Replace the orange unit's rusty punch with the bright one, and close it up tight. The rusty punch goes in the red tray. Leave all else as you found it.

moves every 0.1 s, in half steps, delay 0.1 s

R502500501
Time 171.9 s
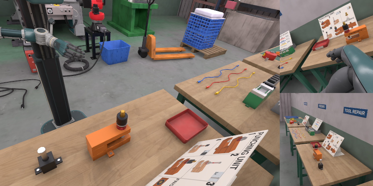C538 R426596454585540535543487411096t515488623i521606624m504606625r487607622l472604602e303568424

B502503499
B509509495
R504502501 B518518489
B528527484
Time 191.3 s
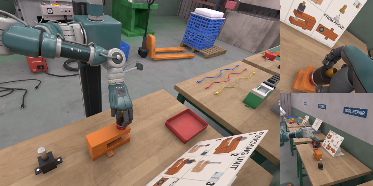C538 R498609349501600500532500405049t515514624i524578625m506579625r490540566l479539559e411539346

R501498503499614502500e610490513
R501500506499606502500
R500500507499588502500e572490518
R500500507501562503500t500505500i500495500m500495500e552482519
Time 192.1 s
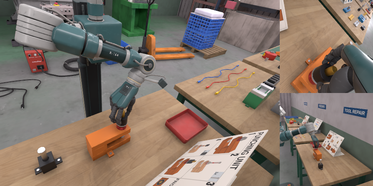C538 R498609349500600500438500421043t515520624i524577626m506578625r490540566l479539559e439535351

R501498506502456501500t503534488i498481495m500482494r500500497l501500497
R501498503502428501500t503533487i498479495m500481493r500500497e450492492
R501498503502404501500t503536486i497476494m500478493r500500497l501501498
R501498503501388498500i497477494r500500497l500500498e401502488
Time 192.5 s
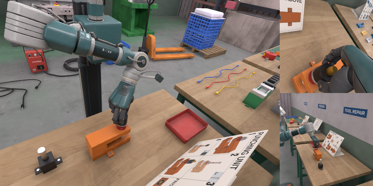C538 R498609349500600500470500404035t515525623i524575625m506576625r490540562l479539556e434534350

R502498501501382498500r500500497l500500498
R502500501500384500500t505534487i498481495m500481494r500500497l500500498e380526491
R502500501500386500500t505530489i498483496m500483495l500501498
R502500501502392501500t505526491i498487497m500486496r500501498l500501498e396528504
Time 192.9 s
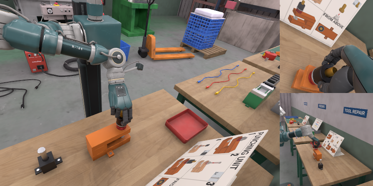C538 R497609349499600500549500413035t514524624i524573625m506574625r490540559l479540554e413536347

R502500501503402499500t504524493i498488498m500488497l500501498e423514510
R503502502503412499500t503523493i498489498m500490497
R502502504501420498500i499490498r499501499l500501499
R503502502501424498500t502522494m500491498
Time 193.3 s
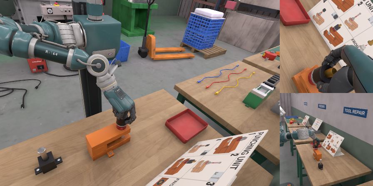C538 R497608349499600500593501463036t515522624i524572625m506573625r490541557l478541552e397539349

R503502502501426498500t503525493r500501499e484548491
R503502502503424499500t502527492i498490498m500491497r500502499
R502502504502418501500t501526493
R504502505502414501500t501528492
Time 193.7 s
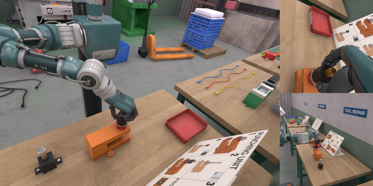C538 R497608348500600499599500515035t517521624i524572625m505572625r490543556l478542551e394547347

R505502503503406502500t500529491i499489497m501491497
R503502502504394501500i499488497e572536479
R503502502504384501500
R502500504504380501500t499529490m500490497e603518488
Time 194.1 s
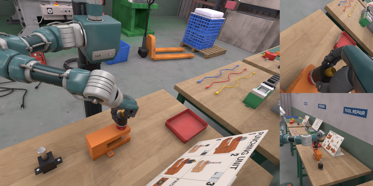C538 R497608348500600499567500574035t518522624i525573625m506572625r490543556l478542551e403555344

R502500504503380502500
R502500504502382501500e608508502
R502498504502404501500t499514497i499492499m500494499
R501498506501444503500t500499500i500499500m500499500
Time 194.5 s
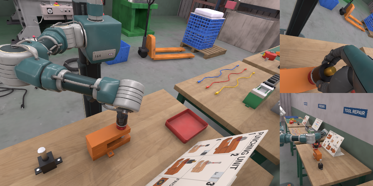C538 R497608348502600500491500600035t518524623i525574625m506574625r490543556l478542551e424558342

R499500504501478503500t500498500i499500500m500500499
Rt499498500i500501500m500501500
R501500503501498503500t499498500i500501500m500502500
Rt499497500i500502500m500502500
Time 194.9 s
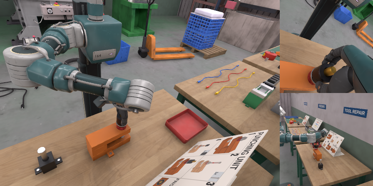C538 R497608348501600500475500597040t518521624i525576626m506575625r490543556l478542551e430558343

Rt499494500i499505500m501505500r500498504l501498502
Rt498495501r500499503l500499503
R499498504499512502500i499502500m500502501r500498507l501498506
R499498504499532502500t498499500i500499500m500499500e475498497
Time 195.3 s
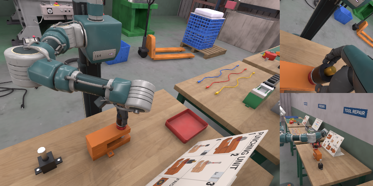C538 R497609348500600500475500597050t517515624i524580626m507580625r490542559l478541554e430558343

R499500504498560499500t499500500r500500504l500500503
R499500504498588499500r500500502l500500502e423494496
R499500504498606499500r500500502l500500502
R501498503498614499500
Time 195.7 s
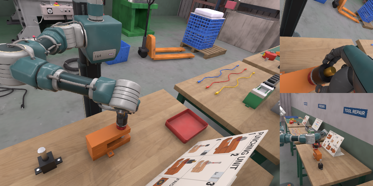C538 R497609348499600500523501597049t515515624i524579626m506579625r490541564l478540558e421558342

R501498503498614499500e400486511
R501500506498614499500r500499501
R501498506498606499500e428462521
R501498506499594497500e446454521
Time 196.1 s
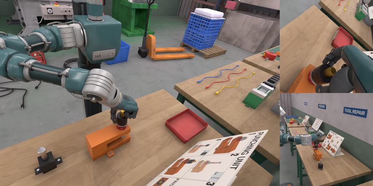C538 R497609348499600500586501551049t515515624i524579626m506579625r490540566l479539559e401554344

R502498504498584496500
R501498506498578499500
R499498504498574499500
R499498504498574499500e501480506
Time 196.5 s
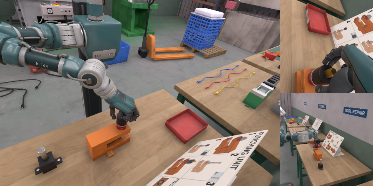C538 R498608348500600500600500496049t515515624i524579626m506579625r490540566l479539559e394545348

R502500504498578499500e513506495
R502498504498584499500
R503498502498592499500
R502496504497600501500
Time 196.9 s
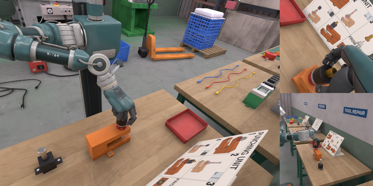C538 R497609349500600500582500443049t515515624i524579626m506579625r490540566l479539559e396543348

R504498505499608502500e601472494
R504498505497614501500
R502498504497616501500e618478506
R499500504499614502500
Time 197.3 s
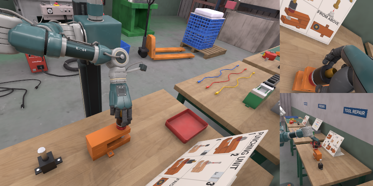C538 R498608349501600500520500402049t515515624i524579626m506579625r490540566l479539559e415538346

R499500504499610502500e600496513
R501500506499594502500e582490518
R501498506501574503500t500503500i500497500m500497500e563480521
R501498506501546503500t500508500i500495500m500492500
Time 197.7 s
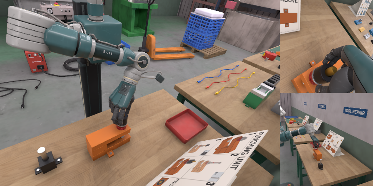C538 R498609349501600499451500413049t515515624i524579626m506579625r490540566l479539559e434536349

R499498504499524502500t500505500i500494500m500501500
R499500504500504500500t500504500i499500500m500501500
R501500506502490501500t500504500
R501500506502466501500
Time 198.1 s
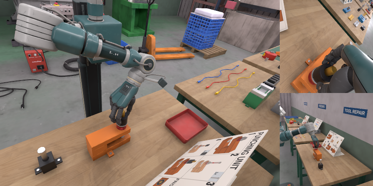C538 R498608349500600500439500421042t515521625i524577626m507579625r490540566l479539559e439534351

R501500503502440501500t500503499i500496499m500497499
R499498502500414500500t501515496i499488498m500490498r500501498l500500499e434492491
R499498502500394500500t502530489i499481496m499483495r500500497l500500497
R498498503502384501500t503538484i498479495m499480494r500500497l501500497e390506487
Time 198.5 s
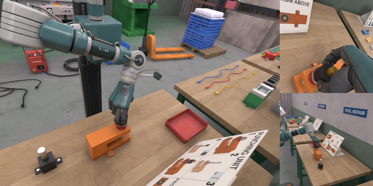C538 R498609349500600500482500402036t517524624i523574625m506577625r490540565l478540559e432534349

R499498502503384499500i498481495r500500497
R500498500501386498500t503539483i498480495m500480493r500500497l501501498e380528495
R500500500501388498500t502536485i498481495m500482494r500500497l500500498
R501500498500398500500t501534487i499483496m500484495r500500497l500500498e412520508
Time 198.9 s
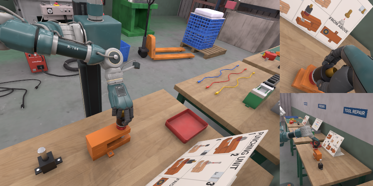C538 R498608349499600500559500419034t517525624i524573625m506575625r490540561l479540555e409537347

R501500498502410501500t500530489i499485497m500486496r500500497l500500498
R501502498503416499500t500528490i499487497m500487496l500501498
R504502498503422499500t499525492i498489498m501489497r500501498l500501498
R504500498501426498500t499524493i498491499m501491498l500501498e480542494
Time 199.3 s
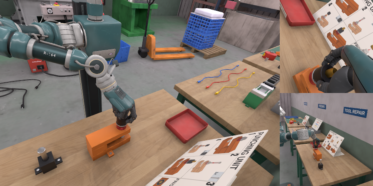C538 R497608349499600500596501471034t517524624i524572625m505574624r490540558l479541553e396540349

R506500499501426498500t499523493
R504502498503420499500i499492498m500493498r499501499l500501499
R506502499503416499500t498522493i499493498
R506500499503410499500r500501499
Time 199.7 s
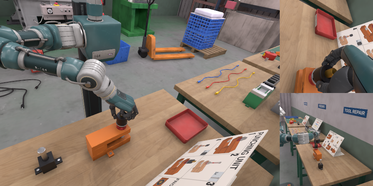C538 R497608349499600499597501524035t518522624i524572625m506574625r490541557l478542551e394548347

R506500499503400499500t498528491i499491498m500492498r500502499e562538480
R506500499504388501500t498532489i499489497m500490497
R507500500504382501500t498534488i498487497m500488497e600518486
R507500500503382499500
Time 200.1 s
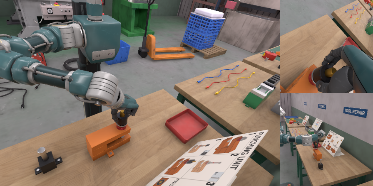C538 R497608348500600500557501582035t518523624i524572625m506574624r490543556l478542551e406556343

R508498503502382501500e609508500
R508498503502390501500t497523493i499490498m500491497e603504505
R507498505502428501500t499506498i500497499m500497499e569498506
R504498505502466501500t500499500i500500499m500500499
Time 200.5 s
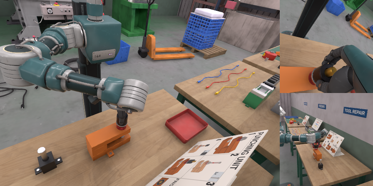C538 R497608347500600500482500598035t518524624i525573625m507575625r490543556l478542551e426558342

Rt499498500i499500500m500501500
Rt498498500i499501500m500501500
Rt499498500i500502500m500502500
Rt498493500i500504500m500504500r500499502l500499501
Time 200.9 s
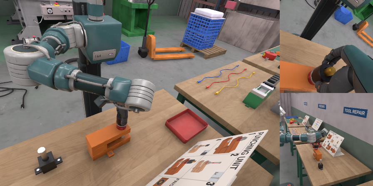C538 R497608348500600500475500597040t519521624i524575625m506576625r490543556l478542551e430557343

Rt497493500i500505500r500498504l500498504
Rt497496500i499502500m500501500r500497505l501497504
Rr500499506l501499505
R499500502
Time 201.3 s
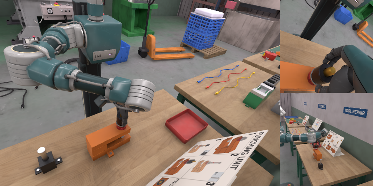C538 R497608348500600500475500597050t516515624i524579625m507580625r490540560l478539555e430557343

Rr500500504l500500503
hold
Rr500500502l500500502
Rr500500501
R499498504500514500500
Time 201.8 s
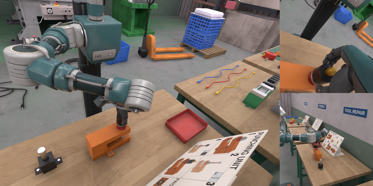C538 R497608348500600500475500597049t515515624i523579625m506579625r490540565l478539559e430557343

R499498504500534500500
R501500503498562499500
R501500503497590501500e423498496
R501500503497608501500
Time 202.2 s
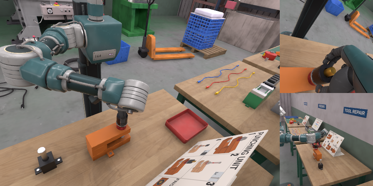C538 R497608348500600500498500600049t515515624i523579625m506579625r490540566l478539559e424558342

R499498504498614499500e396488506
R499498504498614499500
R501496506498614499500e410474518
R502498504497606498500e428464521
